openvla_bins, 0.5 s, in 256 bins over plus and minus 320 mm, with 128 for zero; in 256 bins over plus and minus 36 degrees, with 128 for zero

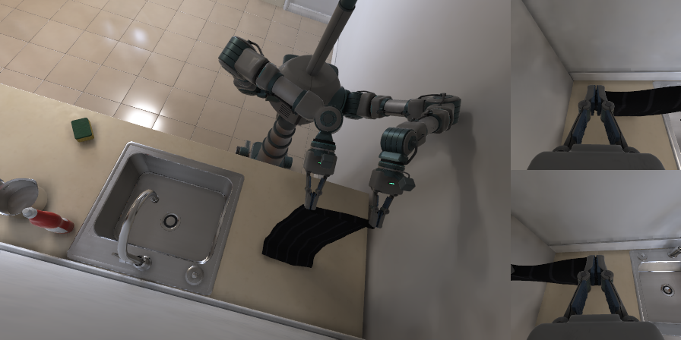R 145 87 685, -18 97 13, -98 -19 2, 2. L 324 138 700, -20 97 12, -98 -21 4, 2. Base. Camera 1076, 17 -41 -90

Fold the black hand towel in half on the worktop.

128 116 166 188 146 118 0 128 116 166 188 147 119 0 128 128 128
